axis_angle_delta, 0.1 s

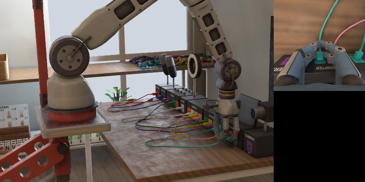R 799 -45 39, -1 3 -100, -1 100 3, 0, tips 18 -3 146, 18 6 146, -18 16 146, -18 -12 145. Base. Camera 70 -1402 527, 28 94 -20, 96 -29 -3

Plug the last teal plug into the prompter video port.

position: 1.1 0.0 0.0; rotation: -0.16 -0.99 0.00 0.5; thumb: 0.0 3.7 -3.0; index: 0.0 -4.9 -4.6; middle: 0.0 -5.0 -3.9; ring: 0.0 4.7 -3.8
base: 0.0 0.0 0.0
